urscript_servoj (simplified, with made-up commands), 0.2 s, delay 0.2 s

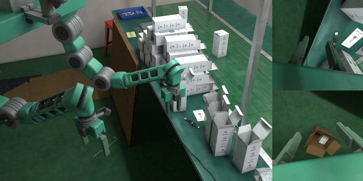R joints -14 -17 88 50 111 161 -144, 458 -110 240, 5 5 -100, 100 -3 5, 104. L joints 18 13 23 77 124 144 74, 504 390 90, 3 -2 -100, 52 85 0, 49. Torso joints 258. Base. Camera 1122 -667 1096, -51 64 -58, 80 60 -5
right: servoj([-0.2492, -0.2986, 1.5421, 0.8685, 1.9328, 2.8108, -2.5195])
right: rq_move(0)
left: servoj([0.3080, 0.2208, 0.3936, 1.3500, 2.1661, 2.5214, 1.2962])
left: rq_move(136)
set_torso([0.258])
set_base([0.000, 0.000, 0.0000])

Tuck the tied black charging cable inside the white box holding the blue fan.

right: servoj([-0.2491, -0.2981, 1.5428, 0.8667, 1.9323, 2.8115, -2.5201])
left: servoj([0.3631, 0.3696, 0.2485, 1.2512, 2.3198, 2.3139, 1.6612])
left: rq_move(189)
set_base([0.000, 0.000, -0.0002])
